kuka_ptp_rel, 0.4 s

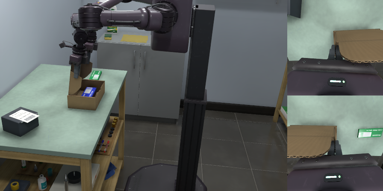R joints 94 27 -106 94 -72 -5 -32, 512 -91 1011, 13 1 -99, 17 -99 2, 2. L joints 94 33 -107 100 -72 -6 -28, 501 127 1011, 14 1 -99, -7 -100 -2, 2. Torso joints 851. Base. Camera -60 1609 1652, 13 -89 -43, -99 -16 4

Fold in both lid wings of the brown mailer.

R: PTP_REL {A1 -2.58, A2 3.39, A3 -0.96, A4 12.01, A5 3.49, A6 -16.32, A7 17.27}
R: GRIP(0.2)
L: PTP_REL {A1 -1.88, A2 2.27, A3 -2.24, A4 11.16, A5 3.92, A6 -16.09, A7 17.80}
L: GRIP(0.0)
